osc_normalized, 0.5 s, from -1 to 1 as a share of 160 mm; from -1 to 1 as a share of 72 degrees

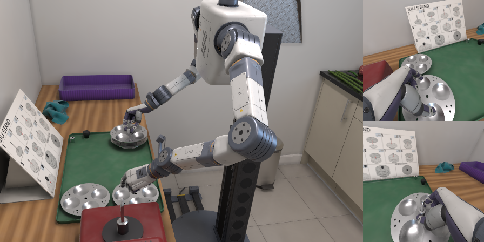R 402 -158 76, 32 43 -85, 84 -55 4, 9, tips 16 31 125, 15 64 126, 7 45 63, -10 43 56, -22 41 51. L 399 232 68, 1 -46 -89, -100 -3 0, 54, tips 15 0 124, 15 -94 125, 6 -44 74, -10 -40 66, -21 -39 59. Base. Camera 466 1201 862, -20 -86 -48, -98 19 6

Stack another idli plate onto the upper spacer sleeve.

[0.000, 0.000, 0.000, 0.000, 0.000, 0.000, 0.53, -0.004, -0.054, 0.001, 0.000, 0.051, 0.000, 0.000, -0.004, 0.055, 0.004, -0.011, 0.047, -0.001, -0.010, 0.038, 0.000, 0.000, 0.000, 0.000, 0.000, 0.000, -0.14, 0.000, 0.000, 0.000, 0.000, 0.000, 0.000, 0.000, 0.000, 0.000, 0.000, 0.000, 0.000, 0.000, 0.000, 0.000, 0.000, 0.000, 0.000]
